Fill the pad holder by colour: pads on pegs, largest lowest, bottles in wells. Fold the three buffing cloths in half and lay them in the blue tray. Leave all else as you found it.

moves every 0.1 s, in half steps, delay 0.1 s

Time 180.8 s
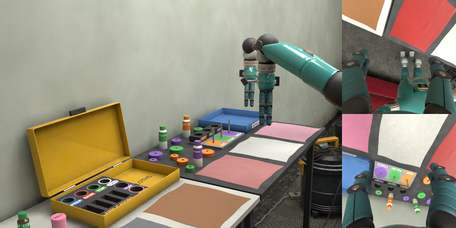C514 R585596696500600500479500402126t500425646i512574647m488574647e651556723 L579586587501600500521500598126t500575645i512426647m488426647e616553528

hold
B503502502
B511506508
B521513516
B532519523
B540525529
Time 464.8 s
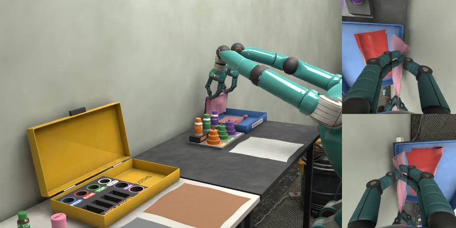C514 R574607813477596515581527447000t500496646i512507647m488507647e658574800 L550608776477596515420472553000t500507647i512495648m488494648e597571704

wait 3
R503510499501500503500 L503508499
R506520496 L504518496502500501500
R510528494 L508528493
R512530490502500501500 L512530490501500503500
R514530489503500504500e527506527 L514530489503500504500
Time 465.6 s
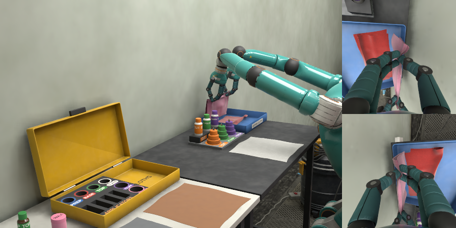C514 R575612812476596516580529448000t500496646i512507647m488507647e660576803 L552612775476596516420471553000t500507647i512495648m488494648e593571699

R519528489502500505500 L516528490504500504500
R520528487502500505500 L518528487503500504500
R520528487503500504500 L520528487503500504500
R520526487503500504500 L520528487504500504500
R520526487502500505500 L521526486503500504500
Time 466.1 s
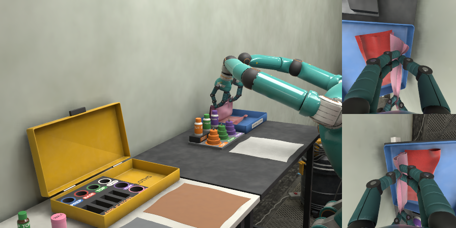C514 R580620809472594519579534449000t500496646i512507647m488507647e668578810 L557620772472594518421466552000t500507647i512495648m488494648e586571689

R520526487502500505500 L521526486503500504500e490492475
R520526487503500504500 L520526487502500505500e492494476
R521526486503500504500 L521524486504500506500
R521526486503500504500 L519524485
R521526486503500504500 L521526486503500504500
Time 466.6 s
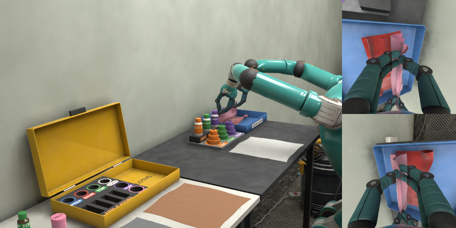C514 R585627806467592521577539449000t500496646i512507647m488507647e674581815 L562626768467592521423461550000t500507647i512495648m488494648e583571682

R522524487504500506500 L520526487504500504500
R523524485504500506500 L522524487504500504500
R522524487503500504500 L521522486503500504500
R521522486503500504500 L521522486502500505500
R521520486503500504500 L521522486503500504500
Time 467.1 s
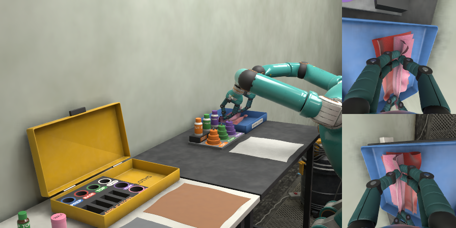C514 R591633802463590524575544451000t500496646i512507647m488507647e679583819 L568633765463590524425456549000t500507647i512495648m488494648e580571677

R520516487 L520516487
R517514488 L517512488
R513510491 L513510491
R512506495 L511506492
R506504496 L506502496
